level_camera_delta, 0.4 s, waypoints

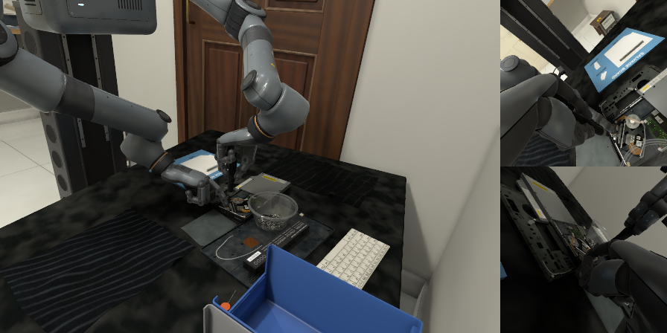R -95 450 655, 25 95 -16, 96 -27 -8, 0, tips 35 77 94, 30 110 120, 6 40 65, -13 37 60. L -17 333 650, -12 99 -1, 81 9 -58, 7, tips 17 -34 123, 24 -57 124, 6 -59 124, -14 -43 56. Base. Camera 960, 3 44 90, 100 -7 0

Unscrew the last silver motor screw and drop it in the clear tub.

R500501500500500501500t500500500i500497502m500500500r500500500 L499505500497575497493t505464483i499516493m500521488r500500500 B500500500
